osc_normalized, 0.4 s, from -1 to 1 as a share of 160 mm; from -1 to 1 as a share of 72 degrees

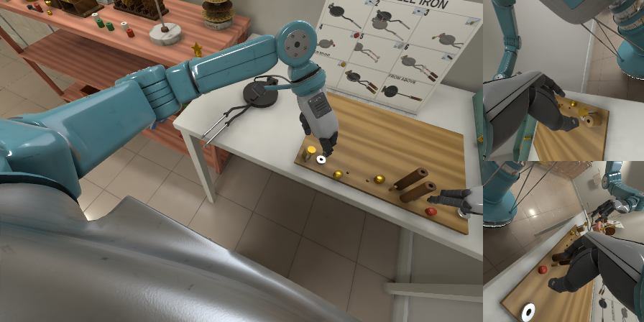R 480 -327 73, 31 4 -95, -13 99 0, 35, tips 15 13 124, 15 81 125, 7 44 75. L 475 -4 124, 25 -19 -95, 61 79 0, 36, tips 15 -12 124, 15 -82 125, 6 -43 74. Base. Head 26 59. Camera 141 30 514, 46 23 -86, 45 -90 0

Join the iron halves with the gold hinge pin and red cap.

[0.000, 0.000, 0.000, 0.000, 0.000, 0.000, 0.28, 0.000, 0.000, 0.000, 0.000, 0.000, 0.000, 0.000, 0.000, 0.000, 0.049, 0.018, 0.000, 0.000, 0.000, 0.000, 0.25, 0.000, 0.000, 0.000, 0.000, 0.000, 0.000, 0.000, 0.000, 0.000, 0.000, 0.000, 0.000, 0.000, 0.000]
